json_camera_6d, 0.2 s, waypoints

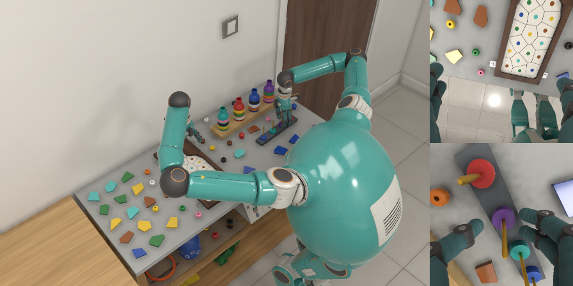R 305 -103 2025, 4 70 71, 34 66 -67, 41, tips 0 -30 145, 12 28 146, -12 28 146. L -106 28 1633, 4 70 71, 65 -56 51, 126, tips 0 75 145, 12 -74 147, -12 -74 147. Base. Camera 1434, -4 -70 -71
{"right": {"position": [0.305, -0.103, 2.025], "rotation": [0.938, -0.273, 0.212, 0.343, 0.661, -0.668], "gripper": 0.041, "thumb": [0.000, -0.030, 0.145], "index": [0.012, 0.028, 0.146], "middle": [-0.012, 0.028, 0.146]}, "left": {"position": [-0.106, 0.028, 1.633], "rotation": [-0.760, -0.440, 0.478, 0.648, -0.565, 0.511], "gripper": 0.126, "thumb": [0.000, 0.075, 0.145], "index": [0.012, -0.074, 0.147], "middle": [-0.012, -0.074, 0.147]}, "base": [0.000, 0.000, 0.000]}

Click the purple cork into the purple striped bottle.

{"right": {"position": [0.304, -0.095, 2.033], "rotation": [0.939, -0.272, 0.213, 0.343, 0.663, -0.666], "gripper": 0.041, "thumb": [0.000, -0.030, 0.145], "index": [0.012, 0.028, 0.146], "middle": [-0.012, 0.028, 0.146]}, "left": {"position": [-0.106, 0.028, 1.633], "rotation": [-0.760, -0.440, 0.478, 0.648, -0.565, 0.511], "gripper": 0.126, "thumb": [0.000, 0.075, 0.145], "index": [0.012, -0.074, 0.147], "middle": [-0.012, -0.074, 0.147]}, "base": [0.000, 0.000, 0.000]}
